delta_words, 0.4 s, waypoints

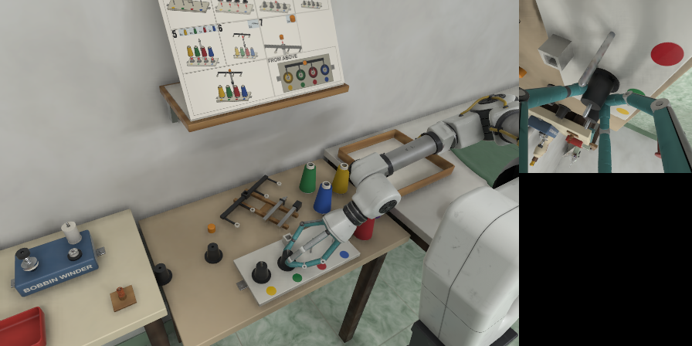R 97 746 548, -69 71 -14, 24 4 -97, 16, tips 0 -33 197, 0 4 197, -6 2 198. Camera 787, 1 63 78, 100 -2 0

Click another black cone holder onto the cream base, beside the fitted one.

R right 1 down 7 near 1 tipnear 1 tipright 1 open 1t500485500i513504502m493505501
